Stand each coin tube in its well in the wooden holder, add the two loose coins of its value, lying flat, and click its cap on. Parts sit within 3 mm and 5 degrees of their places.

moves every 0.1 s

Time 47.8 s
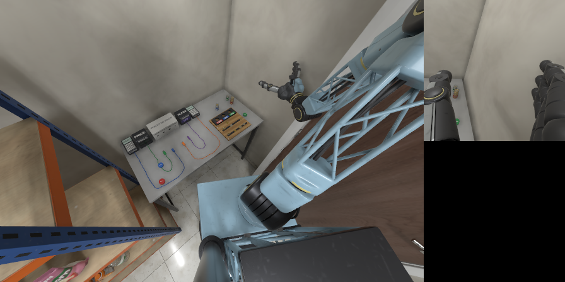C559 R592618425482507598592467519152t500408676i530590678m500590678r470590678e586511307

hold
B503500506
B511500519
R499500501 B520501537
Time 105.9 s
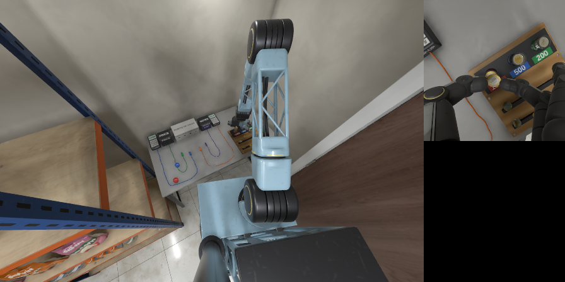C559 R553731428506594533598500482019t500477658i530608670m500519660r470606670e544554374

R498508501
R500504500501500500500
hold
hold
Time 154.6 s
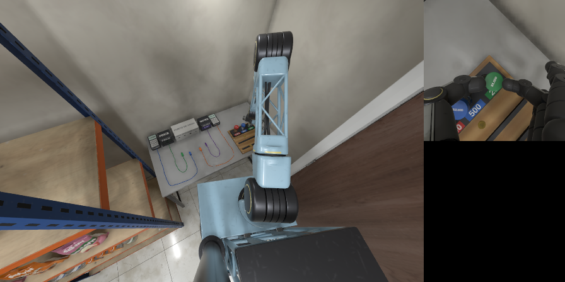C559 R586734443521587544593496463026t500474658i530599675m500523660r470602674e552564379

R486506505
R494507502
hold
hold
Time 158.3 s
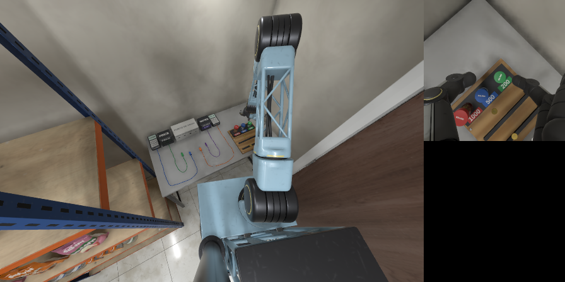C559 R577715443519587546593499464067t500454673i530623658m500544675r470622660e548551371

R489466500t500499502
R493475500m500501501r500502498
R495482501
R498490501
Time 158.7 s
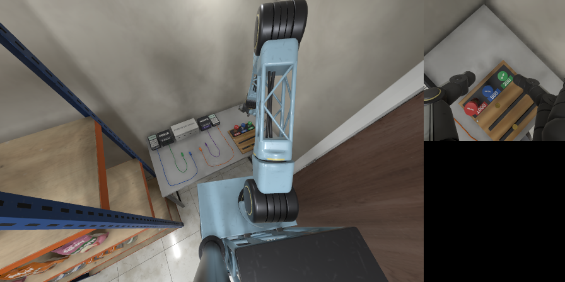C559 R575706443518587546593500464070t500453675i530624657m500546677r470624657e545542365

R499496500t500499500
Rt500499500
hold
hold
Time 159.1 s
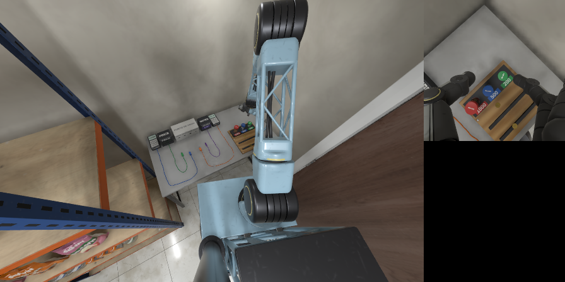C559 R575705443518587546593500464070t500452674i530624657m500546677r470624657e545541364

hold
hold
hold
hold
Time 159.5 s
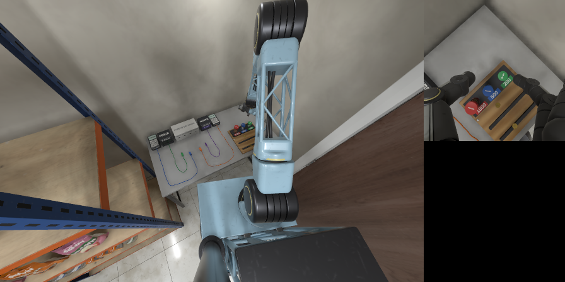C559 R575705443518587546593500464070t500452674i530624657m500546677r470624657e545541364

done
